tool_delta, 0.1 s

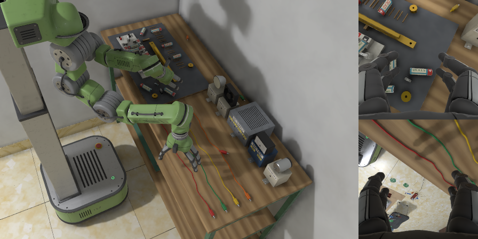R 71 1115 680, 6 99 -10, 92 -9 -38, 126, tips 18 -74 147, 18 74 147, -18 74 147, -18 -74 147. L 29 1118 1119, 35 80 49, 81 1 -59, 77, tips 18 47 147, 18 -47 147, -18 -47 146, -18 47 146. Base. Camera 1206, 5 78 62, 100 -6 0

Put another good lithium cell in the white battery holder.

R500500500 L491510508497500502499t500500500i500500500m500500500r500500500 B500500500
